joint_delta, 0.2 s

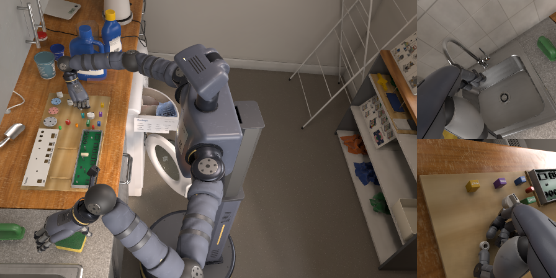R joints 60 50 -66 41 95 -94 -137, 514 -499 7, 12 -17 -98, -55 81 -20, 10, tips 18 29 107, 18 64 107, 6 43 74, -10 40 66, -21 39 59. L joints 81 72 -42 108 79 -98 29, 488 388 402, 0 0 -100, -100 0 0, 96, tips 15 12 123, 21 -106 124, 4 -106 125, -13 -107 122, -28 -104 102. Torso joints 825. Base. Camera 323 920 1431, -21 -62 -76, -98 17 13

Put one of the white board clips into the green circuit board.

R500498499496499502498495t500504500i500497501m500500500r500501500l500500499 L501498499499499499500500 B500500500
